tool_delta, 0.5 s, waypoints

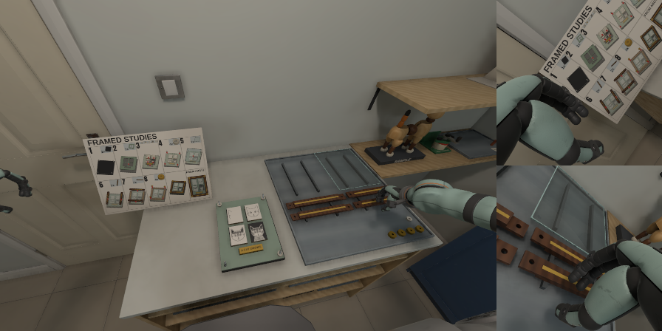R 489 577 403, 0 100 0, 17 0 99, 26, tips 13 20 104, 20 59 105, 5 59 106. L -525 356 258, 0 100 0, -5 0 -100, 30, tips 12 -18 104, 17 -61 105, 4 -61 105. Base. Head -12 42. Camera 668, 0 69 72, 100 0 0

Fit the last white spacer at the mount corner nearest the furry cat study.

R383511506500500515501t500499501i500500500m500500500 L500500500500500500501t500500500i500500500m500500500 B500500500
